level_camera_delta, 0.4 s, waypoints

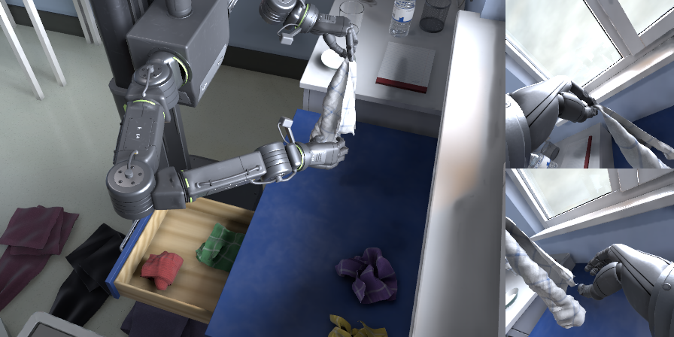R 157 871 809, 25 47 85, 96 1 -29, 27, tips 13 21 104, 17 60 105, 3 61 105, -11 61 102, -24 62 92. L 199 716 926, 46 88 -13, -88 47 11, 0, tips 13 -37 104, 21 -43 106, 2 -37 105, -10 -38 102, -23 -40 92. Base. Camera 1217, -2 77 64, 100 3 0

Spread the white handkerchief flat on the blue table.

R532516524500485500502t500498500i500500500m500499500r500500500l500500500 L501500500t502481490i495513495m502505497r500500500l500500500 B500500500
